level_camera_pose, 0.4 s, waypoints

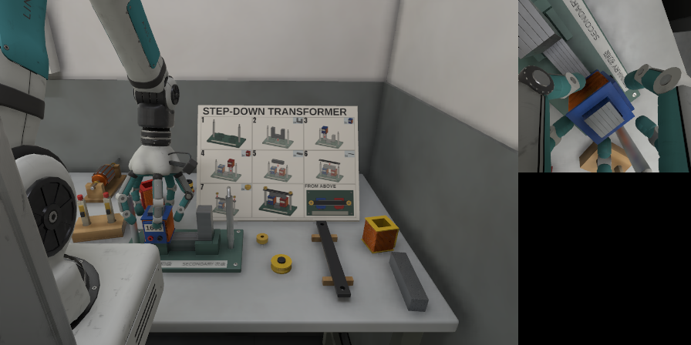R -218 388 599, -6 96 -27, -100 -7 -4, 78, tips 0 -47 146, 46 -15 146, 27 38 146, -28 38 146, -45 -15 146. Base. Camera 486, 0 43 90, 100 -1 0
R446597400494596473400493496078t500500500i500500500m500500500r500500500l500500500 B500500500

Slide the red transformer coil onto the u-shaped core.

R446588400494596473400493496079i499500500r499500500
